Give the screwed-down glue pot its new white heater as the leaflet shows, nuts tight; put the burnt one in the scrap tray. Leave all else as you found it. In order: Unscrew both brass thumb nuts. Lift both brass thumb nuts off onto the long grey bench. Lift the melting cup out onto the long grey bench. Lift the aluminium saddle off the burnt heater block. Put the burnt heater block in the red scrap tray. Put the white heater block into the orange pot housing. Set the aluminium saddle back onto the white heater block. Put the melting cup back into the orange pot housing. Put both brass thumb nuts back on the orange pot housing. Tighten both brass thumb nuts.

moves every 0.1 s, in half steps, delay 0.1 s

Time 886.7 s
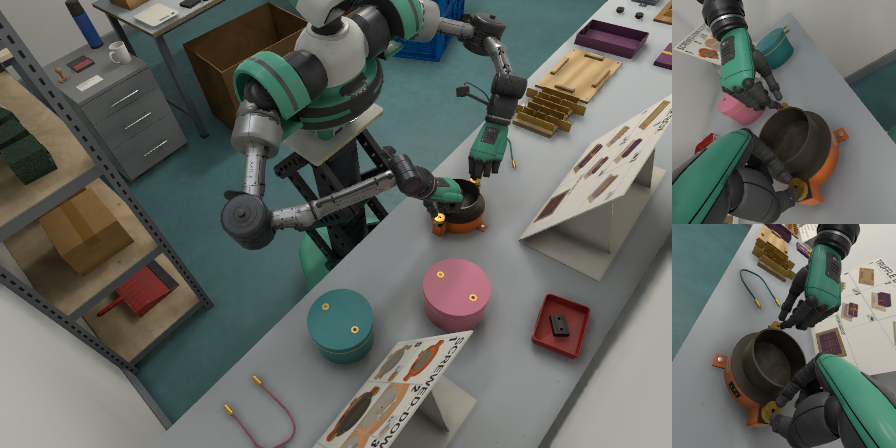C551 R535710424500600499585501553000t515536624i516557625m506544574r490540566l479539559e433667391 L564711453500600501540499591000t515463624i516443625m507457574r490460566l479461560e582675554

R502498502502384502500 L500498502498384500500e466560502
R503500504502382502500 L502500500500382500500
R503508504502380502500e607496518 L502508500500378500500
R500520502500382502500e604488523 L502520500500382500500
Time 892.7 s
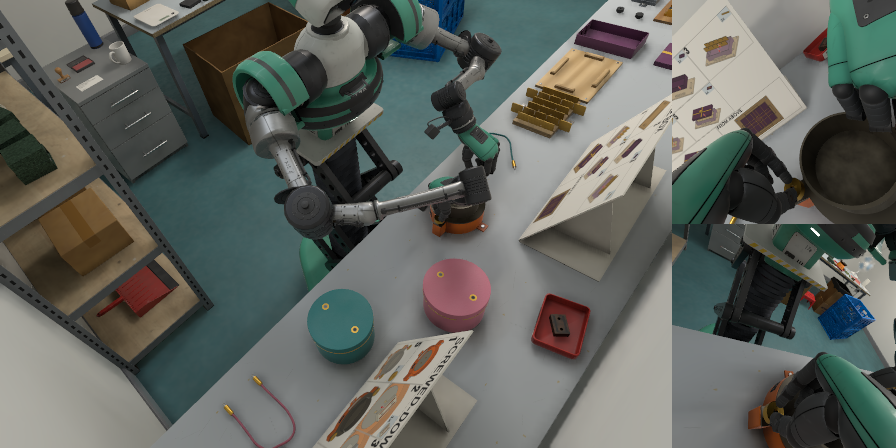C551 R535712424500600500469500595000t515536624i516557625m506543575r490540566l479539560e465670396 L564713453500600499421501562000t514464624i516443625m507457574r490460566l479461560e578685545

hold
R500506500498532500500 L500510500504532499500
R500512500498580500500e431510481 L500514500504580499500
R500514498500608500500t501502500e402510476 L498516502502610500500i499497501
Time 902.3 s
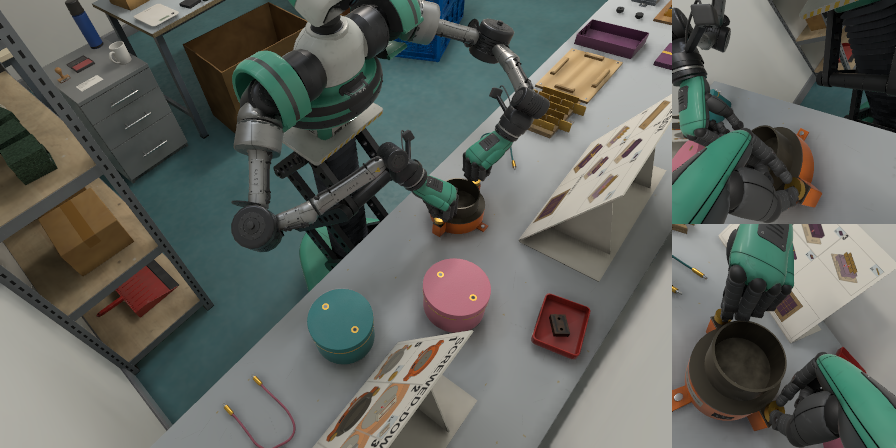C551 R535713424501600499595499468000t517537624i516559626m506543575r490540566l479539560e434682397 L563713453501600499597499526000t516463625i516442626m507457574r490460566l479461560e584672540

R500494500500538502500t499499500i500497499 L500494498502538502500
R500484500500444502500 L498484498500444502500
R498484500500392500500t498499500i500497499 L498482502500394500500
R496488503500382500500i500499500 L499488504500382500500
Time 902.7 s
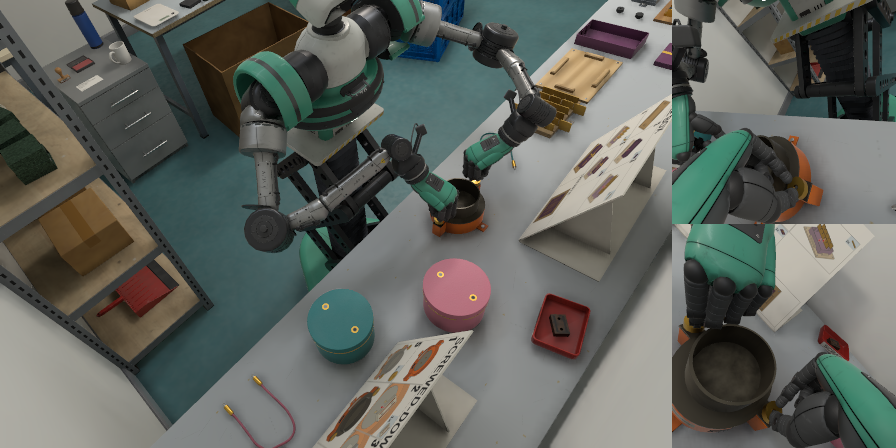C551 R535711424499600500593501464000t516537624i516557626m506543575r490540566l479539560e439685398 L563711452500600500598500522000t515464625i516442626m507457574r490460566l479461560e584671533

R498494500500384500500t499500500i500501500 L500496502500384502500
R502496498502386498500 L500500500498386502500
R504498497504388497500 L500500498498388500500
R504498499504392499500 L498500498498392500500e486510545
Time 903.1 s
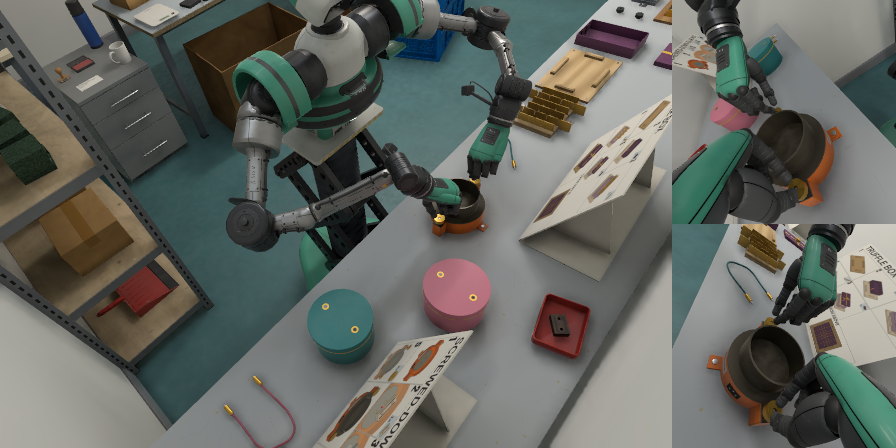C551 R534711424499600498590501545000t515536624i516557625m506543575r490540566l479539560e433677394 L564711453500600501549499587000t515464625i516442626m507457574r490460566l479461560e584669553

R502498502502390500500 L500498500500392500500e477548519
R502498502502386502500 L502500502500386500500
R503502504500382502500e604490511 L504502499500380500500
R502514502500378502500 L502514498500378498500
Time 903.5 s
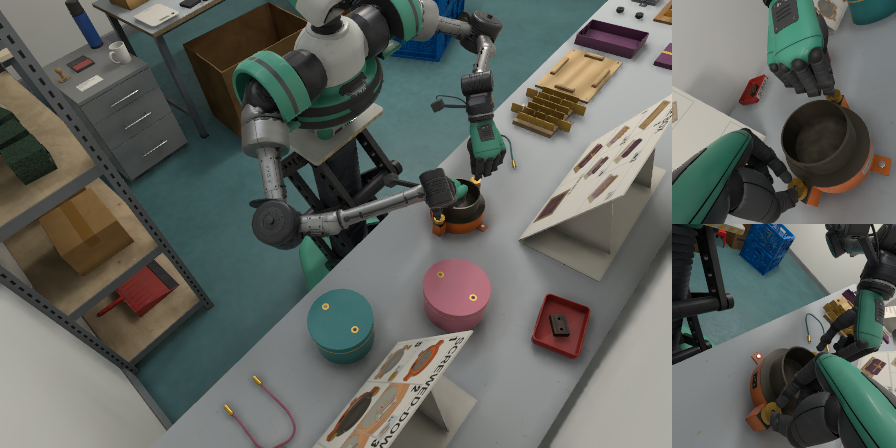C551 R535710424500600500530500595000t515536624i516557625m506543575r490540566l479539560e447677394 L564711453499600500472499596000t515464625i516442626m507457574r490460566l479461560e580675558

R500522500500406502500 L500522498500406498500
R500520500500494502500e504502501 L500520498502494498500
R498514500498578500500e432510484 L498514500502576498500
R498516498498612500500 L498512502502612498500
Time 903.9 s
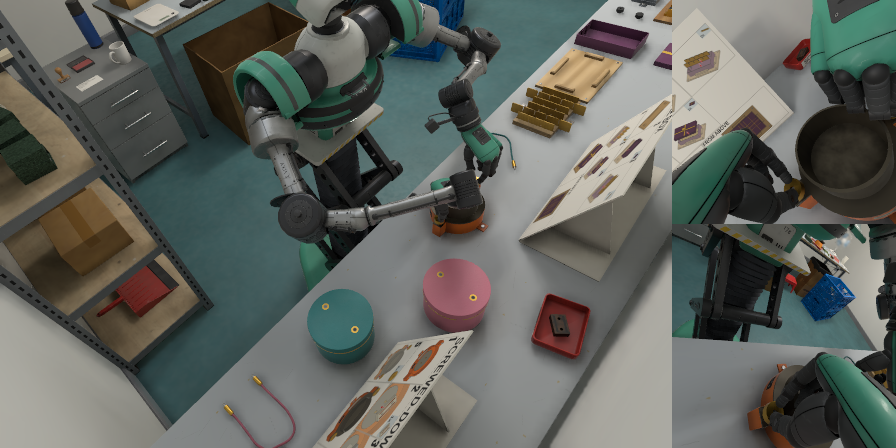C551 R535713424501600500506500600000t514536624i516557625m506543575r490540566l479539560e456676395 L564713453500600499450500586000t515464625i516442625m507457574r490460566l479461560e579680554

R497516496500616500500 L498512500502616498500t500499500
R497514496500614502500 L500512500500614500500
R495514497500612502500t502501500 L500512500500610502500i500502500
R495516497500610500500 L500512500500610500500
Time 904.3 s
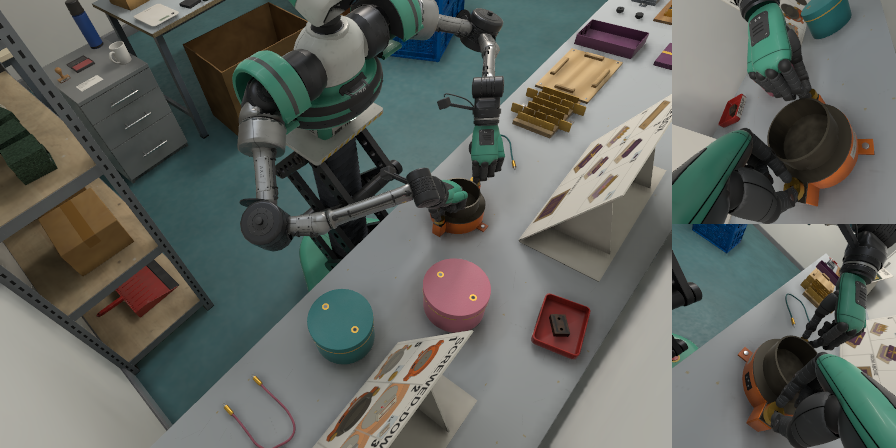C551 R535713424500600499570500572000t514536624i516558625m506543575r490540566l479539560e441677394 L563713453500600500518500598000t515464625i516442626m507457574r490460566l479461560e581674559

R498516498500610500500 L500512500500610500500
R498516498500612502500t501500500 L500512500500612500500t500500499
R498516498502614502500i500498500 L500512498502618500500
R498514498502620502500 L500510498502622500500e502500392
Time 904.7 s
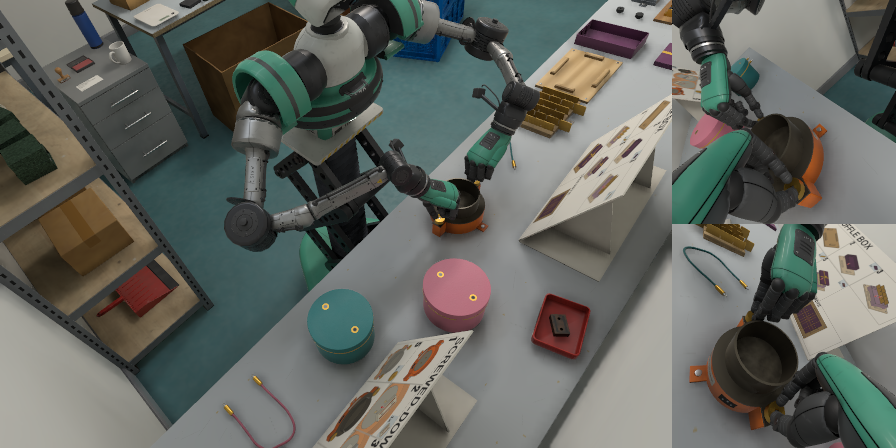C551 R535713424501600500600499491000t515537624i516559626m506543575r490540566l479539560e432679396 L563714453500600499588500548000t516464624i516443626m507457574r490460566l479461560e583676543

R498510498500624502500 L500506500502624500500e499486388
R498500500500590502500t500499500i500497500 L502498500500590500500t499498500
R498490500498498502500 L502486500502498500500i500501499
R498484500498418502500 L500480500502418500500i500501499
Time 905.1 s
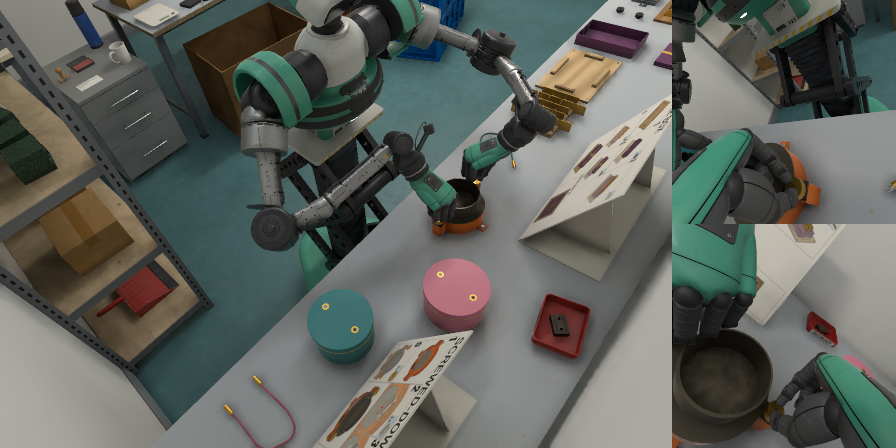C551 R535713424500600500579500439000t516537624i515559626m506543575r490540566l479539560e442686399 L563713452499600499600501493000t515464624i516442626m507457574r490460566l479461560e582674529

R496484503500386500500t499500500 L498484502500386500500
R498490502502382498500i500500499e455448476 L498492502500384500500i500499500
R500496500502384498500e484454479 L500496502500384500500t500501500
R503496495502388500500i500501500 L502500500498386502500i500499501
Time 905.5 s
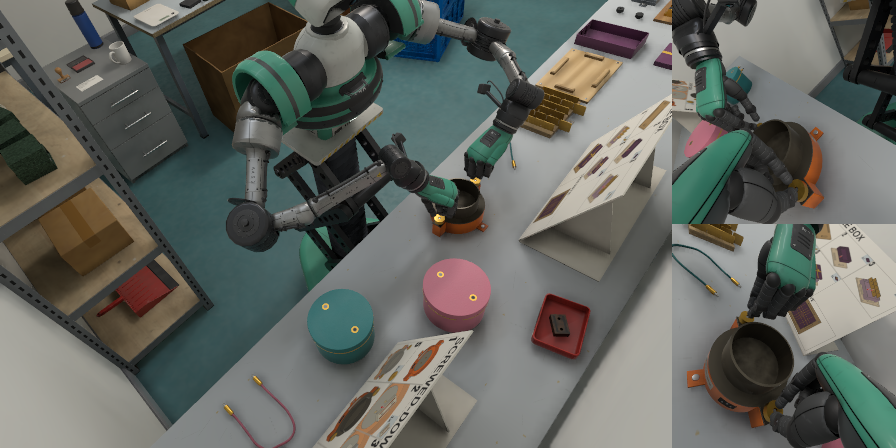C551 R534711424499600499597501524000t515536624i516556625m506543575r490540566l479539560e432675394 L563711453501600501567499574000t515463624i516444625m507457574r490460566l479461560e583673550

R504498497502388500500 L500500498498388502500e485506560
R502498502504386499500 L498498498498388500500e469546532
R500498502502382500500 L500498500500384500500e464570503
R500500502502378500500 L502500500500378500500
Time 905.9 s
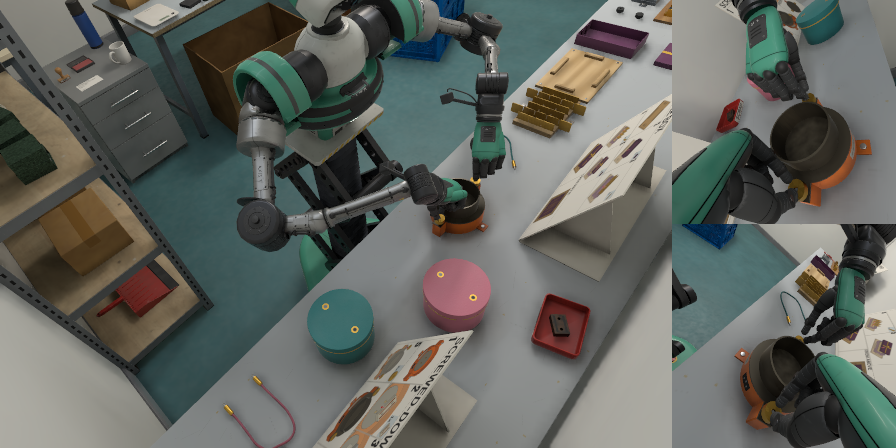C551 R535710424500600499558501581000t515536624i516557626m506543575r490540566l479539560e440674393 L563711453499600500503500600000t515464624i516443626m507457574r490460566l479461560e580676558

R503510504500376502500e611490516 L504510499500374498500
R504520501500382502500e606486523 L502520500500380498500
R502520500500456502500e541498511 L500520500500456498500
R498516500500550502500e456512492 L498516498502550498500
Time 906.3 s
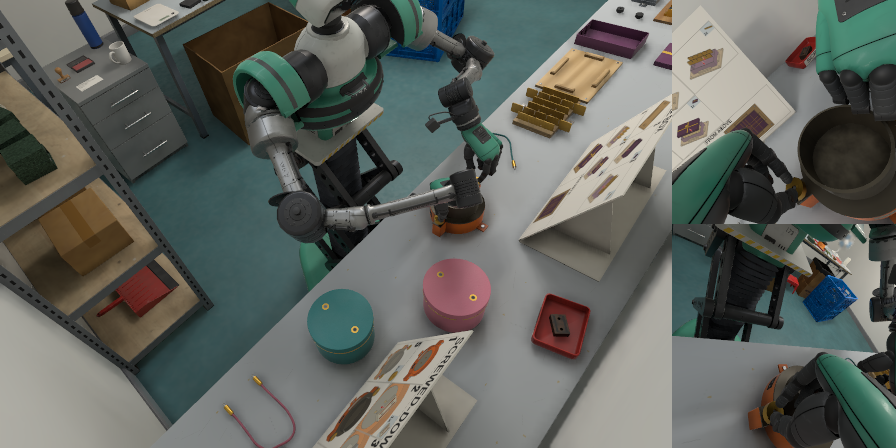C551 R536713424501600501483500598000t515536624i516557626m506543575r490540566l479539560e461673396 L564714453499600498431500572000t515465624i516443626m507457574r490460566l479461560e574690549

R496516499498606502500e407516483 L498512500504606497500t500499500
R495516497498620502500i500501500e391510484 L498512500502620498500
R497516496500620500500t502501500e396502489 L498512500500620500500
R495516497500618500500 L498512500500616500500
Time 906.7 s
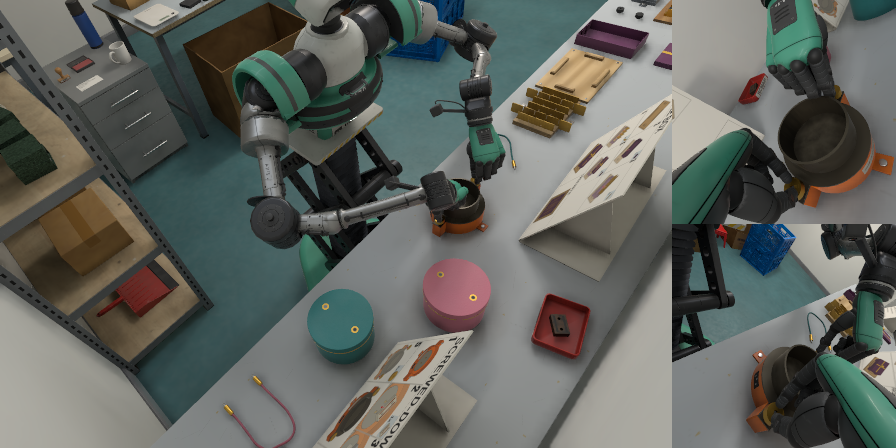C551 R535713424501600500549500587000t513536624i516557625m506543575r490540566l479539560e447674393 L564714453501600499492501600000t515464624i516442626m507457574r490460566l479461560e577681558

R495516497500614502500t503501500 L500512500502614500500
R496516499500612502500 L500512500502612500500i500500499
R496516499500610502500 L500512500500612502500
R496516501500612502500i500499500 L500512500500614502500
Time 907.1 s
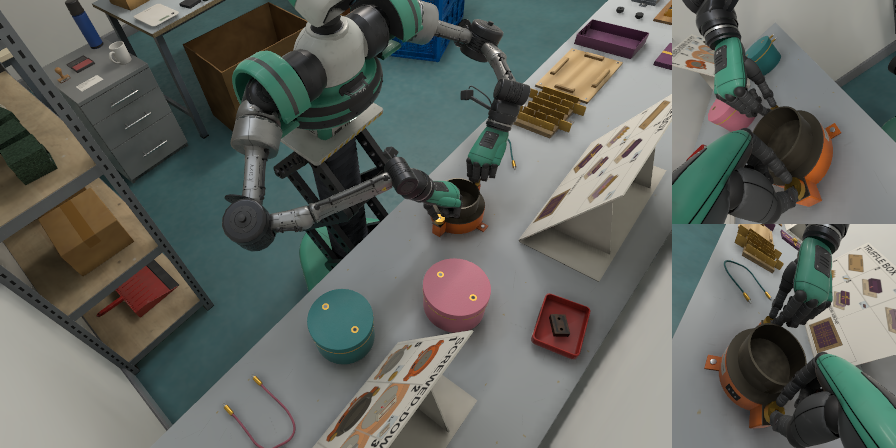C551 R535713424501600499599499516000t516537624i516559626m506543575r490540566l479539560e431674393 L563714453500600499573500568000t515463624i516442625m507457574r490460566l479461560e581679549

R496516501500614502500i500498500 L498510500502616500500i500501500
R498510500500620502500 L498506498502620498500e502486392
R498504500500608502500 L500500498502608500500i500502500e504468404
R498494500500528500500t499499500i500497499 L502490500502528500500e512468477
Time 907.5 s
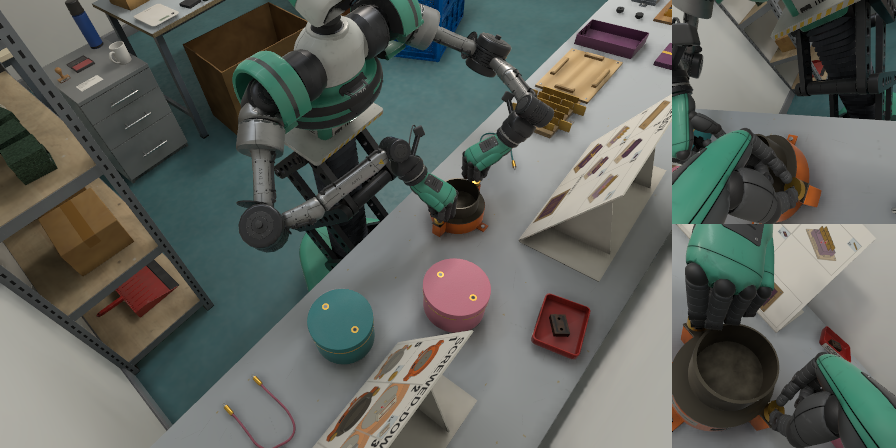C551 R535713424501600500585500447000t516537624i516560626m506543575r490540566l479539560e438680396 L563714453500600499600500503000t516464624i516442625m507457574r490460566l479461560e581678533

R498484500498438502500i500496499 L500480500502438500500i500501500e513484557
R496482501498392502500 L498480502500392500500e508494598
R498488502500386500500t499500500i500499500 L496490503500386502500
R500496500502390498500i500501500e472446481 L498498502498390502500i500499500
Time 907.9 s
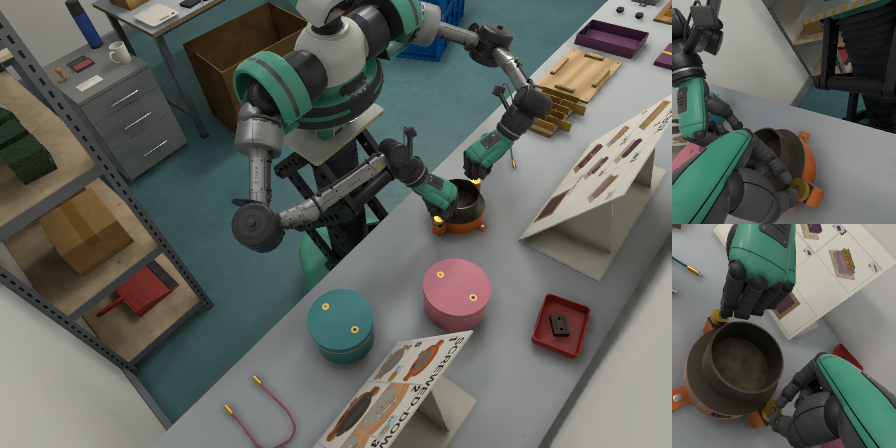C551 R534711424498600499599501485000t516536624i516556625m506543575r490540566l479539560e435677394 L563711453501600500590499543000t515464624i516443625m507457574r490460566l479461560e583674539

R504498497504394497500 L502500500498394502500
R503496495504396499500 L502498500500396500500
R502498502504394499500e548496497 L500500500500394500500
R502498502502392500500 L498500500498394500500
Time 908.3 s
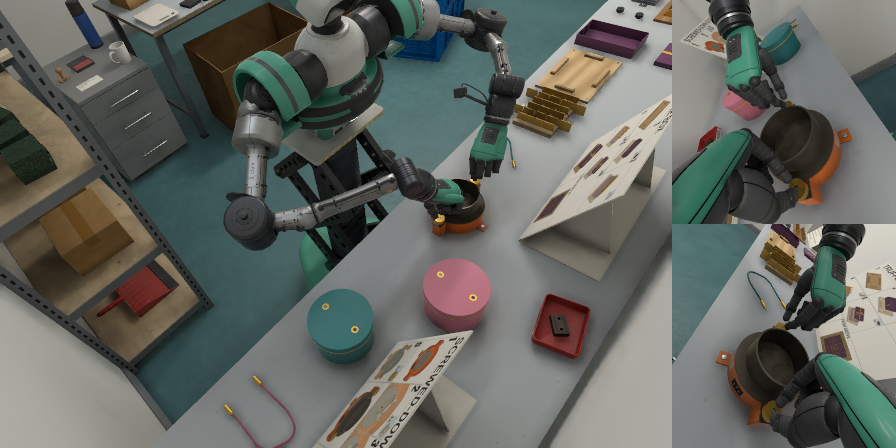C551 R535711424499600499581501558000t515536624i516557625m506543575r490540566l479539560e434670391 L564711453500600501535499594000t515464624i516442625m507457574r490460566l479461560e582672556

R502498502502390500500 L500500500498390500500
R502500502502388500500 L500502500500388500500
R502510502500382500500 L502510498500382500500
R502520502498384502500 L502520498502384500500
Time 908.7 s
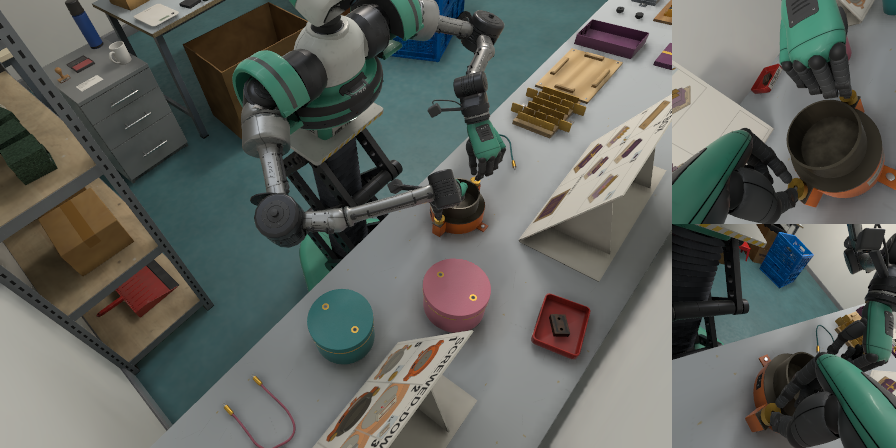C551 R535711424501600500515500599000t515536624i516557625m506543575r490540566l479539560e450670392 L564711453499600500457500591000t515464624i516442625m507457574r490460566l479461560e581674557

R500518502498420502500 L500516500502420498500
L498506500502466498500
R498504500498494502500
hold
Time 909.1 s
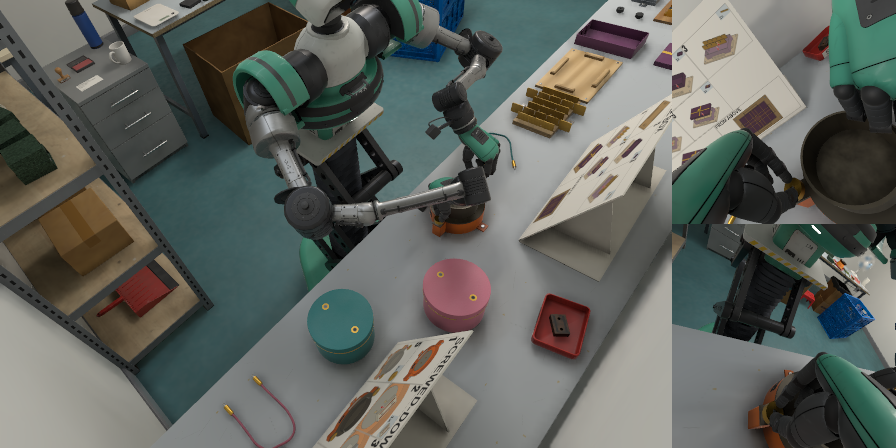C551 R535713424501600500469500595000t515535624i516557625m506543575r490540566l479539560e465670396 L564713453499600499421500561000t515464624i516442625m507457574r490460566l479461560e578683545

Li500501500
R500504500498506500500e495496495 L500504502502506500500
R498510500498544500500e461502485 L500508500502546500500e511474539
R498514498498590500500t501502500i500501501e419512479 L500514500502592500500i500501500e516452572
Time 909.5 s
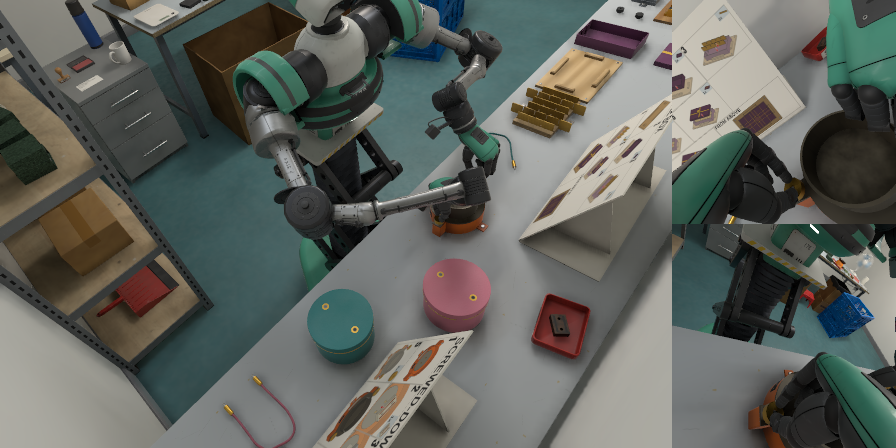C551 R535713424500600500480500598000t514535624i516557625m506543575r490540566l479539560e462670395 L564714453500600499429500571000t515464624i516442625m507457574r490460566l479461560e579682548

R498516498500614500500t501502500e396514479 L498512500502612500500e512446575
R497516496500614500500 L498512500500612500500e510450553
R495516495500610500500 L498514500500610500500e510458529
R495516495500608500500t502503499i499503500 L498512500500608500500
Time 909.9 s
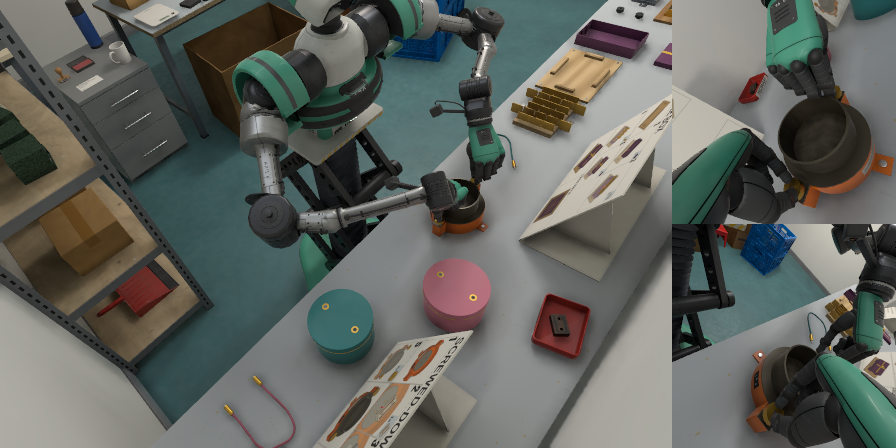C551 R535713424501600499556500583000t514536625i516557626m506543575r490540566l479539560e442671392 L563714452500600500501500600000t515464624i516442626m507457574r490460566l479461560e582671559

R495516497500606502500 L500512500500606500500i500501500
R496516499502606502500t502502500e449526512 L500512500500606502500
R496516501500608500500t502501500e469564528 L498512500502610502500
R496516501500614502500e492574534 L498512500502614500500i500501500
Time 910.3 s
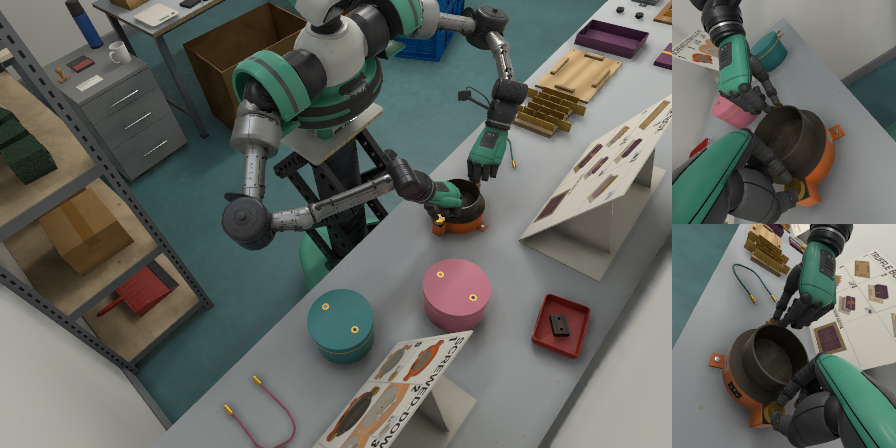C551 R535713424501600500595499531000t515537624i516559626m506543575r490540566l479539560e433671392 L563714453500600499561501579000t515464624i516443626m507457574r490460566l479461560e583670554

R498516500500618502500t501500500i500499500 L500512500500618500500
R498512500500622502500t501499500i500498500 L500510500500624500500e499500390
R498506500500618502500i500497500 L500504500502620500500t499499500e496488391
R500496500500546502500t500498500 L502494498502546500500t499498500
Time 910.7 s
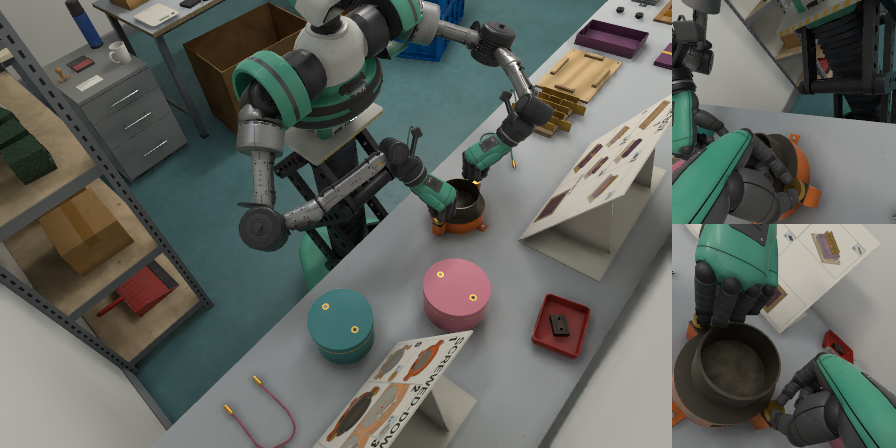C551 R535713424501600500581499442000t516538624i515560626m506543575r490540566l479539560e441687400 L563714453500600499600500497000t515465625i516443626m507457574r490460566l479461560e584671530

R500486500500452502500t499499500i500496499 L502482498502452500500
R498482500500396500500i500496499 L500480502500396500500
R496486503500382498500i500498499 L497488505500382500500t500501500
R498494500502384498500i500501500 L498496502500384502500i500499500
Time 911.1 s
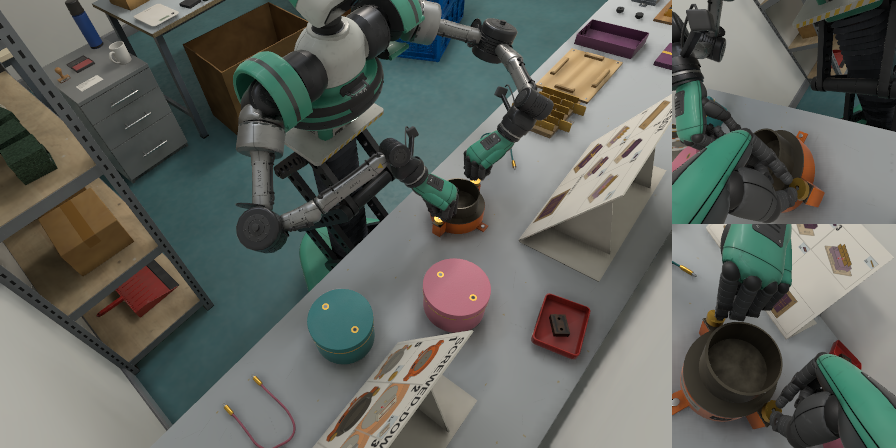C551 R535711424499600499598501482000t516537624i516556625m506543575r490540566l479539560e436683397 L563711452500600500592499540000t514463624i516443626m507457574r490460566l479461560e585671538

R502496498502386498500 L500498500500386502500
R504496497502390500500 L502500498498388500500
R504498499502392500500 L500500498498394500500e489502549
R502498502502394500500 L498500500498396500500e480540522
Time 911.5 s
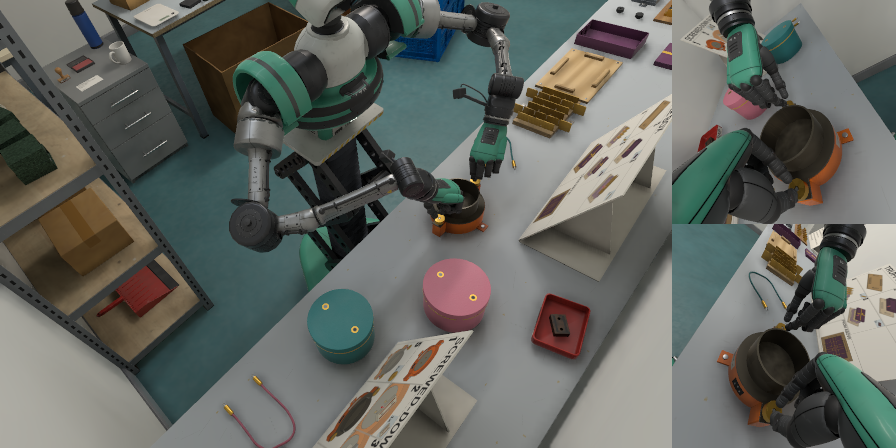C551 R535711424499600499581501559000t515537624i516557625m506543575r490540566l479539560e435677394 L564711453500600501533499594000t514464625i516442626m507457574r490460566l479461560e584668556

R502500502502390500500 L500500502500390500500e477558496
R502502502502384500500 L502500500500382500500
R502510502500378502500e607484516 L504510499500378498500
R502522502500392502500e595482519 L502520500500392498500
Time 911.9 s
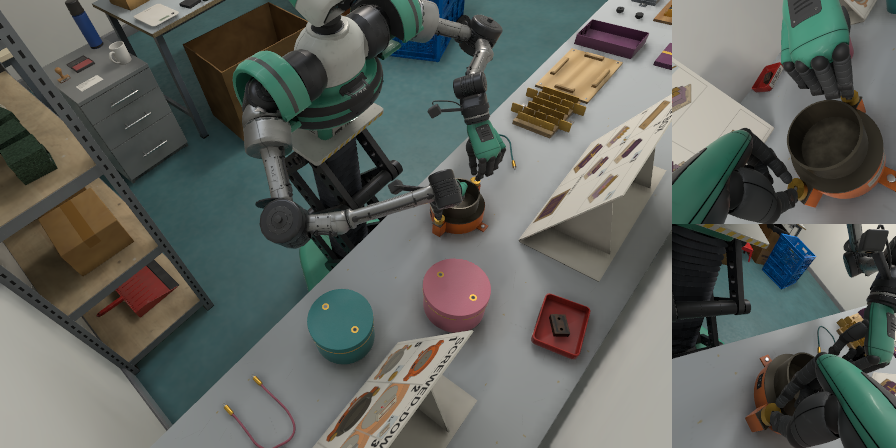C551 R535712424501600500502500600000t515537624i516557625m506543575r490540566l479539560e457676396 L564712453499600500446499584000t514464625i516442626m507457574r490460566l479461560e579680553

R502520500500476502500 L500520498500474498500
R498516500498566500500 L498516498502564498500
R494516499498610500500e400530488 L496512501504610497500t500499500
R495516497500616502500 L498512500502616498500
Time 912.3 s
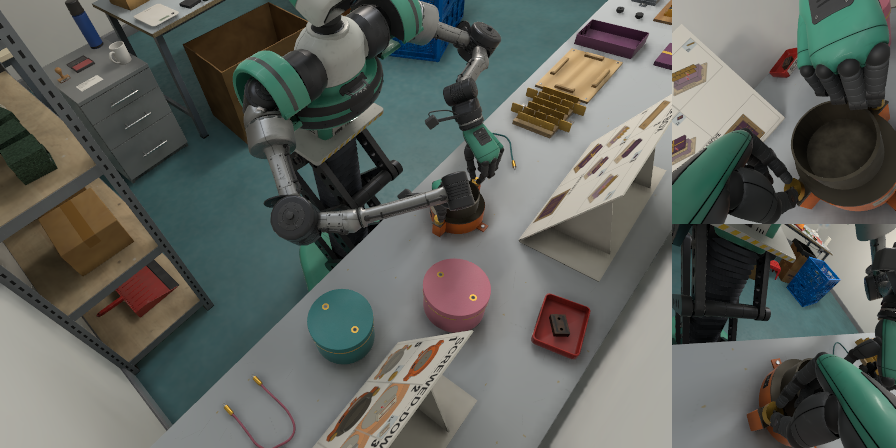C551 R535713424501600499523501597000t513535624i516557625m506543575r490540566l479539560e451677395 L563714453500600500465500594000t515464624i516442626m507457574r490460566l479461560e580678556

R497516496500614502500t502501500 L500512500500614500500
R495516497500612502500t503501500 L500512500500612502500
R493516497500612500500e427518512 L500512500500612500500
R497516496500616500500t503502500e450546528 L500512500500616500500
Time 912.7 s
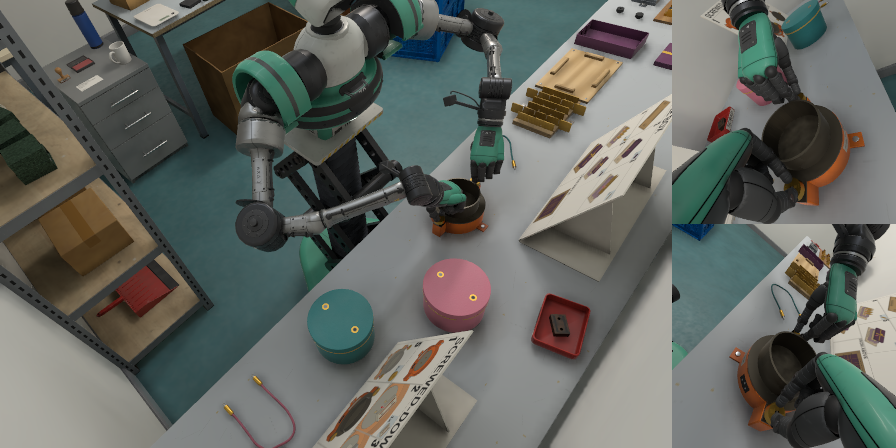C551 R535713424501600500580500560000t514536624i516558626m506543575r490540566l479539560e438678395 L563714453500600500533500594000t515464625i516442626m507457574r490460566l479461560e581673558

R499516496500620502500e478552533 L498514498502620500500
R499516496500624502500e508552531 L498514498502626500500i500501499
R497514496498626502500i500498500e539554535 L498510498502628500500
R497510496500628502500i500497500e571558541 L500506500502628500500e498488384
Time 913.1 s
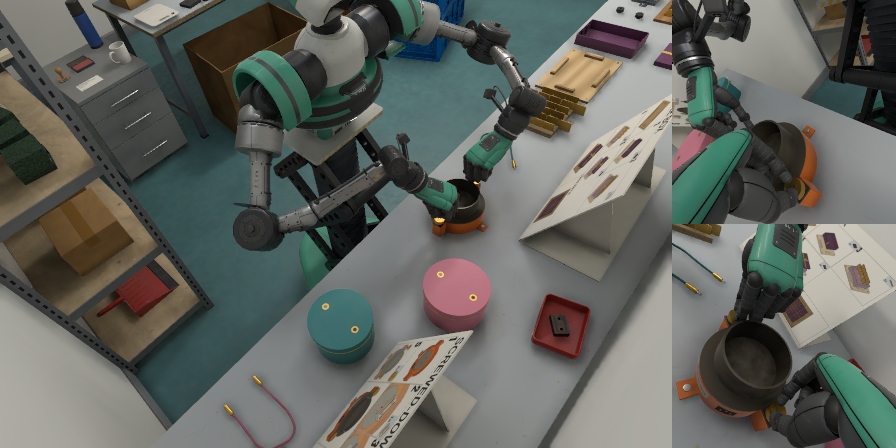C551 R535713424501600500595499469000t517537624i516560626m506543575r490540566l479539560e435690402 L563714453500600499596500526000t515464625i516442625m507457574r490460566l479461560e583675537

R497500496500584502500e557534530 L500496498502582500500t499500499
R497490496498490502500t499499500i500495499 L500486498502488502500i500501500
R498484498498412502500 L498480500502412502500
R496484501500380500500i500496499 L499486504500382500500
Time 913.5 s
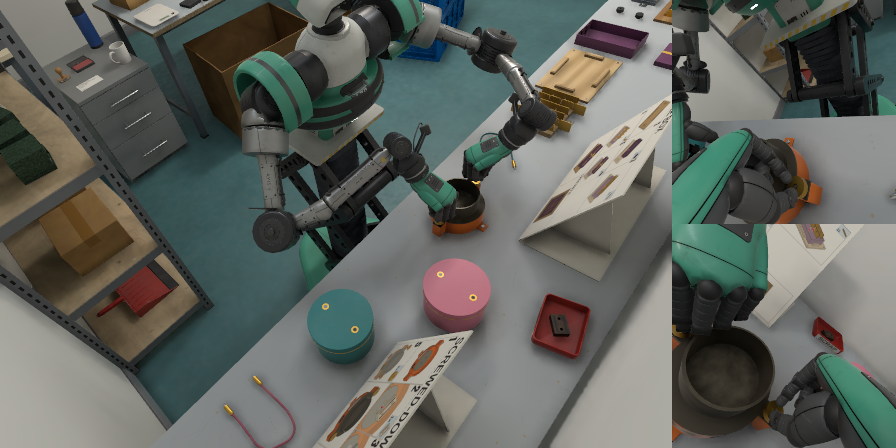C551 R535712424499600500589501454000t516537624i516557626m506543575r490540566l479539560e440693404 L563712452500600500599500511000t515464624i516443625m507457574r490460566l479461560e583673530

R498490502500378498500i500500499 L499492504500378500500
R502494500502380498500t499500500i500502500 L500498502500380502500
R504498497502382500500 L502500498498382502500t501500501
R504498497504384499500 L500500498498384500500e484512556
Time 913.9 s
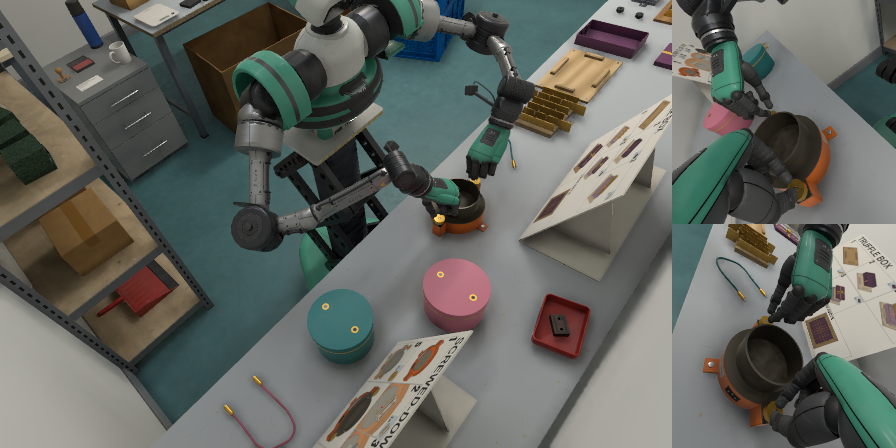C551 R535711424499600498588502548000t515536624i516557625m506543575r490540566l479539560e435682397 L564711453500600501546499589000t515464624i516443625m507457574r490460566l479461560e583671555

R502498500504386499500 L500498500498386500500e479532528
R500498502502388500500 L500498500500386500500
R502498502500386500500 L502500500500386500500
R502510502500382500500e602480511 L500512500500382498500
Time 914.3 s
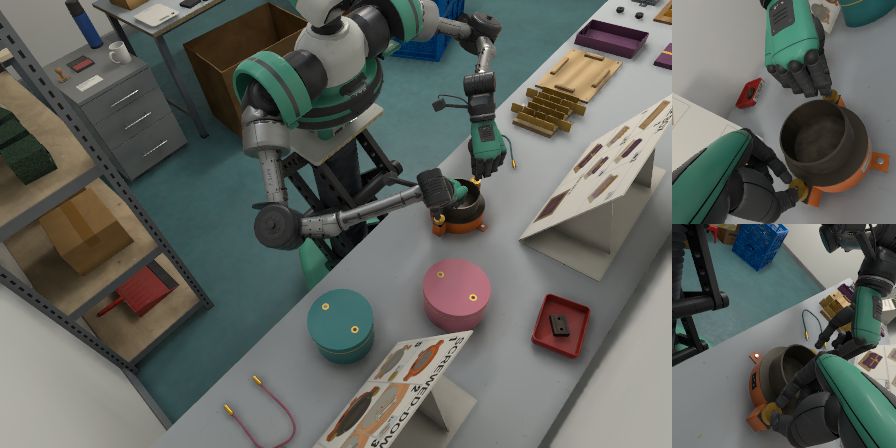C551 R535711424500600499525501597000t515536624i516557625m506543575r490540566l479539560e452681397 L564711453499600500467499594000t515464625i516443625m507457574r490460566l479461560e579678556

R502520502500390502500e591464509 L502520500500388498500
R500522500500466502500e526476495 L500520498500466498500
R500518498500558500500e447504488 L498516498502558498500
R496518499500610500500e402528488 L498512500504610497500
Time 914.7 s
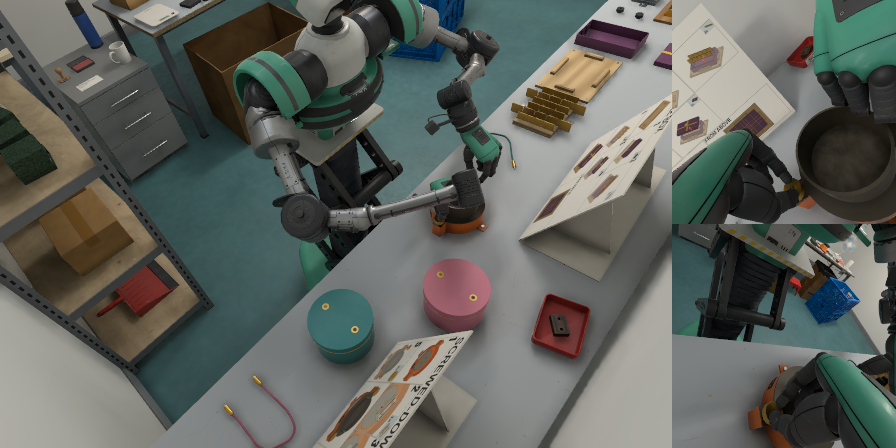C551 R535713424501600500490500600000t516538624i516558626m506543575r490540566l479539560e461676397 L564714452499600499437501578000t515465625i516443625m507457574r490460566l479461560e577685549

R496518499500620502500t500499501 L498512500502620498500
R498516498502616502500t503499501 L498512500500616500500e523438524
R497514496500610500500t503500500 L500512500500610502500i500501500e524448497
R497514494500608500500e428510506 L502512500500606502500t499500499
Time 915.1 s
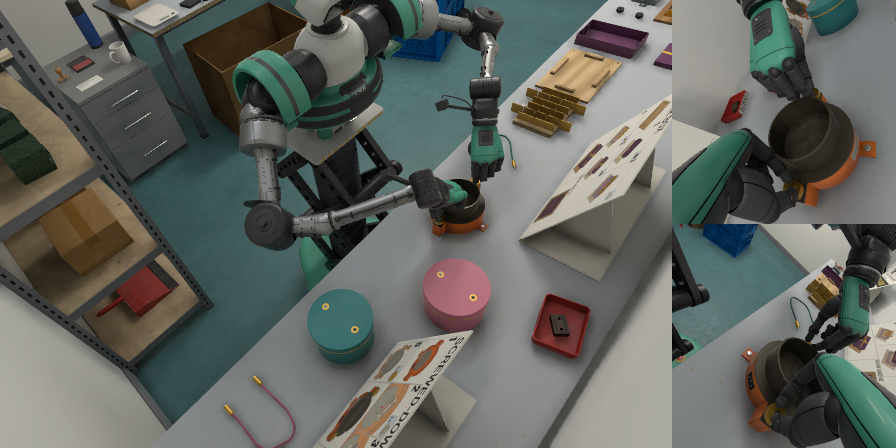C551 R535713425500600500566500575000t513536625i517557626m506543575r490540566l479539560e442679395 L563714453501600500514500599000t516464625i516442625m507457574r490460566l479461560e581673559

R501516494500612500500t503500500i499500500e448528518 L502512498500610500500t497499499
R504516491500618502500e474536523 L500512498500616500500
R506516489498624502500t500501500i499499499e503542526 L498512498502622502500
R505514485496628503500i498499499 L498512498502626502500
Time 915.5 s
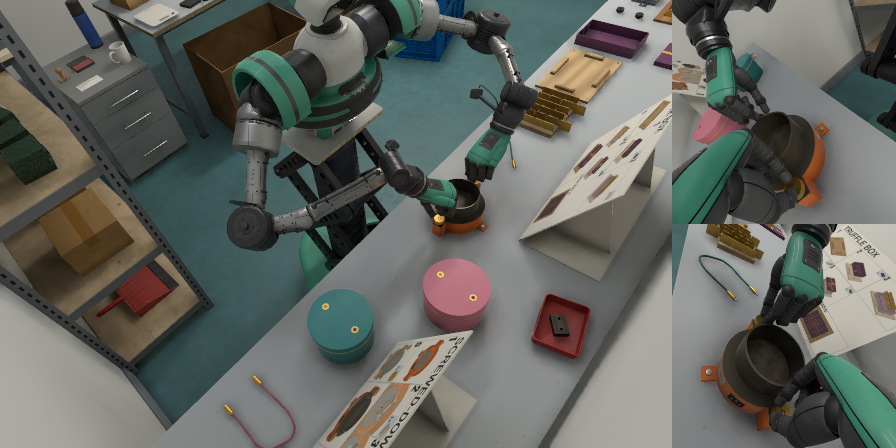C551 R534713426501600501600499507000t516536625i518557627m506543575r490540566l479539560e431683398 L563714453501600499580500560000t515464624i516442626m507457574r490460566l479461560e584671550

R504510481497630505500t499500500 L499506496502628500500t500499500i500501500
R502500477497602505500i497499499 L501498496502600500500
R495486474494514503500i497502500 L499488496504510499500
R490478478494428503500i497502500 L498480498504424499500
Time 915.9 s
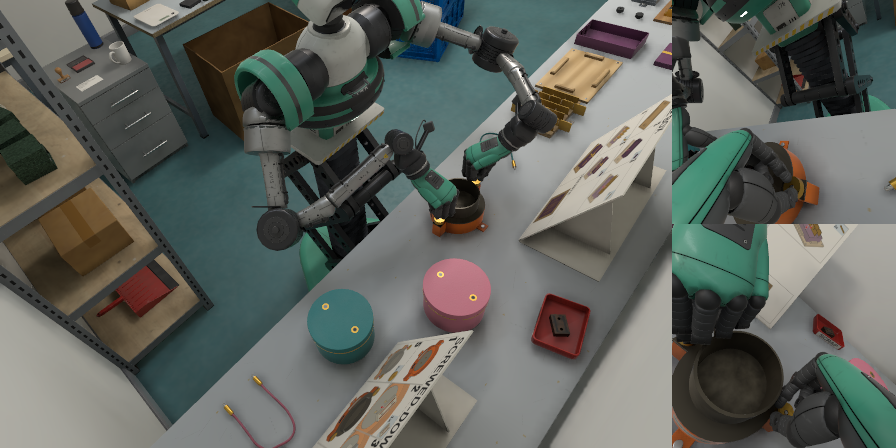C551 R537714427501600502580500439000t515536625i518556625m506543575r490540566l479539560e442693405 L564714453499600499600501492000t515464624i515440626m507457574r490460566l479461560e583672529

R488478480496388501500i497502500 L494482501502384500500i501503499e508492606
R493492497500378498500i499500500 L494494501500378500500e502486609
R502506500502382498500 L500512502500380502500i500499500
R506516499502402498500i500499500 L504520501498400502500
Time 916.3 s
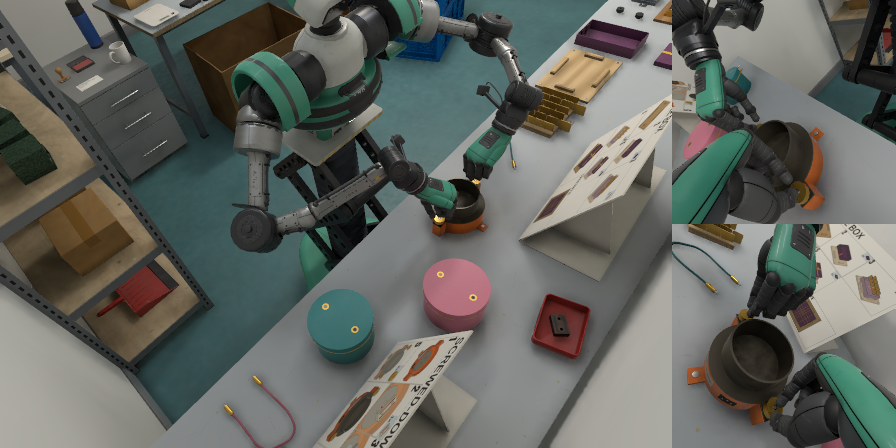C551 R534712424499600499597501524000t515536625i516558626m506543575r490540566l479539560e432683398 L563712452501600501567499574000t515463624i516444625m507457574r490460566l479461560e584670550

R504518497502478498500 L502522500498478502500
R498520500502560500500i500501500 L498518498498560500500
R496522499500608500500 L498518498500608498500
R497522496500622502500i499504501 L498518500502624498500
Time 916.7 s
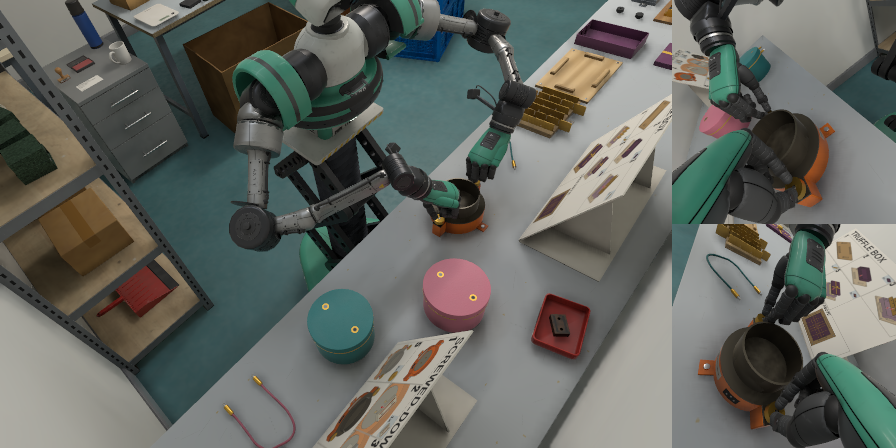C551 R535713424501600499599499514000t515536625i517554624m506543575r490540566l479539560e432683398 L563714453500600499574501567000t515464624i516443625m507457574r490460566l479461560e584671551

R499520496500626502500i499505502 L500516498502628500500e499504386
R499520494500624502500i498507503e573552539 L500516498502626500500e493494387
R497518494500588500500i498510504e559534530 L500516500502588500500
R497518494498540502500i497513504 L500516500504540501500
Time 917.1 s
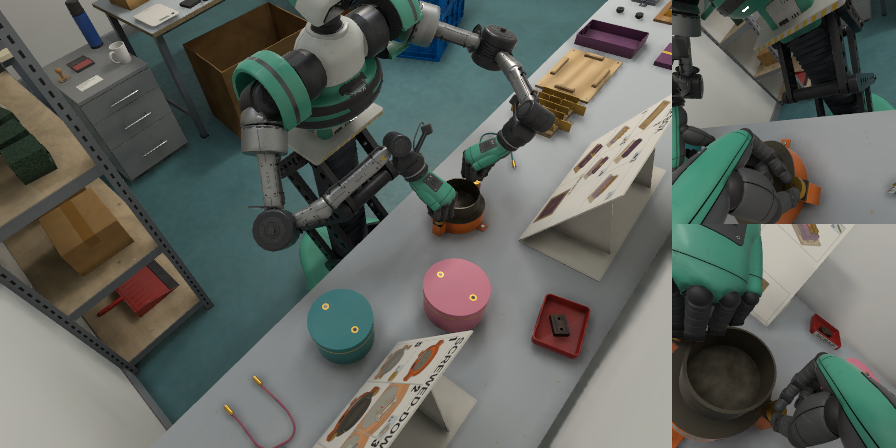C551 R535713425501600501576499435000t514536624i517550623m506543575r490540566l479539560e441692404 L563714452500600498599500488000t518465624i516443625m507457574r490460566l479461560e583671530

Ri497515504 Lt496499500
Rt501501500i496517505 L500516502502504500500
Ri496518505 Lt495498500
Ri496520505
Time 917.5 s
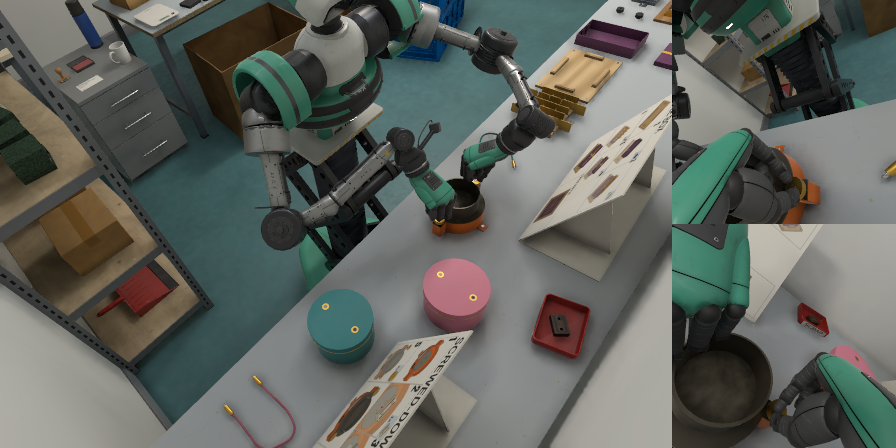C551 R535713425501600500570499429000t515536625i517549624m506543575r490540566l479539560e445694405 L563714453500600499598500480000t517465625i516443625m507457574r490460566l479461560e583671525

R499518492i496522504 Lt495500500i499497501
R499504492t500495500i495529503 L502502498t495506499i499491501
R499484492t500489500i495537501 L502486498t495514499i499483500
R500480492500490500500t500485500i496541498 L502482498500500502500t497519499i499478500
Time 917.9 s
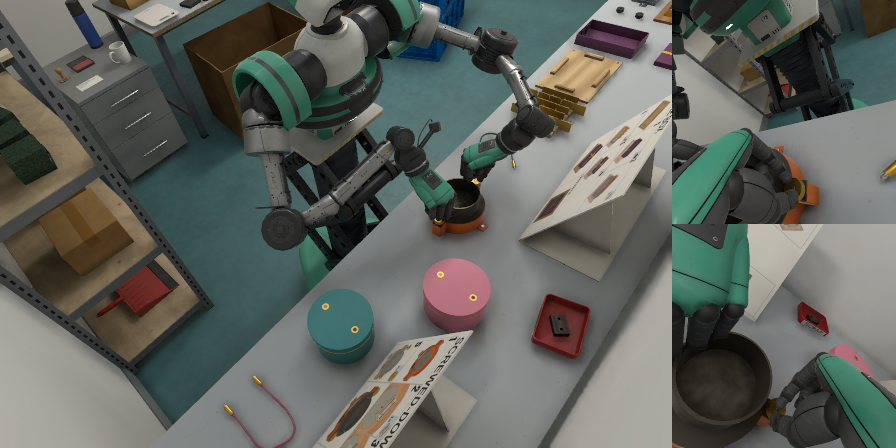C551 R534712425500600500570500429004t515534625i515563626m506543575r490540566l479539560e445694405 L563713453500600500598500480005t513467624i515439626m507457574r490460566l479461560e583671525

R502486498500472498500i500511498 L500486498500498500500t502511500i500489500
R498496500500462500500i502491500 L498496502500496500500t503503500i500499500
R498498502500460500500i502484502 L496498503500494500500
R500498500500460500500i501489501 L498500500500494500500
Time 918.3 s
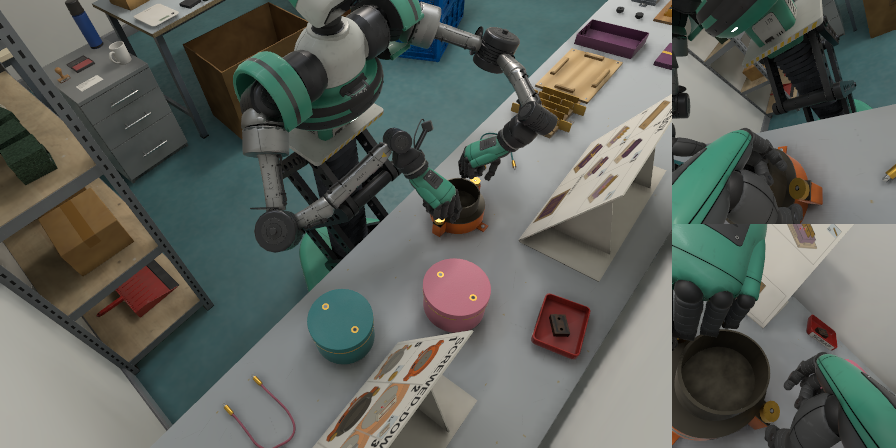C551 R535710424500600499585500447025t515521625i514578625m506543575r490540566l479539560e441691402 L563711453500600500598500483024t514480624i515426626m507457574r490460566l479461560e583670526

R500500500500460500500i501495500 L500500498500494500500
R500500498502460500500 L502502500500494500500i500501500
R500500500502460498500 L500502502500494500500
R500514500500472498500 L500514500
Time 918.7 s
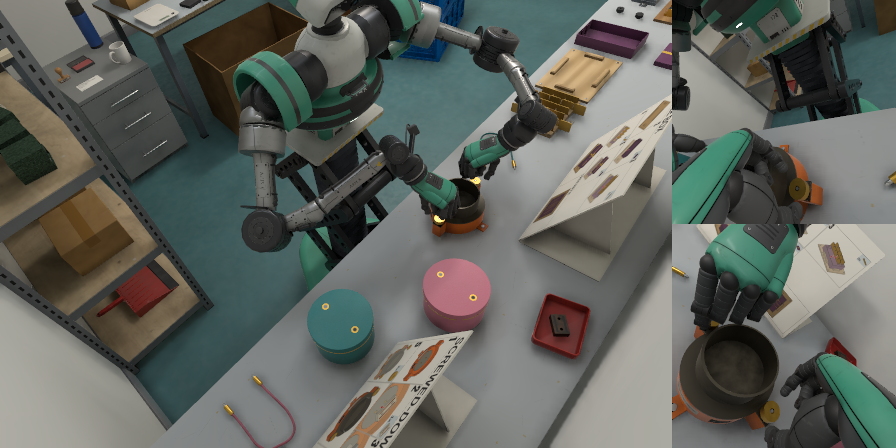C551 R535710424500600500596500471023t515521625i515573626m506543575r490540566l479539560e436688401 L563711452500600500599500486023t514480624i515426626m507457574r490460566l479461560e583670527

R500530500 L500528500
R500532500 L500530500
R500522500 L500522500
R498512500 L500512500
